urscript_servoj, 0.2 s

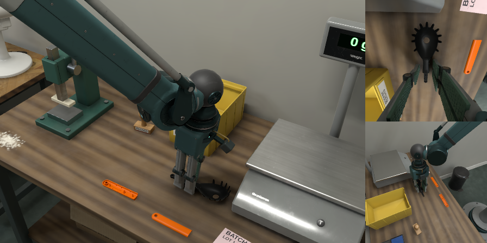R joints -18 41 141 6 93 -116, 799 290 30, -8 8 -99, -71 -71 0, 40. Torso joints 143. Camera 605 -469 825, 18 77 -61, 97 -22 0
servoj([-0.3215, 0.7214, 2.4599, 0.1050, 1.6217, -2.0303])
rq_move(193)
set_torso([0.143])

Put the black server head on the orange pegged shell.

rq_move(255)
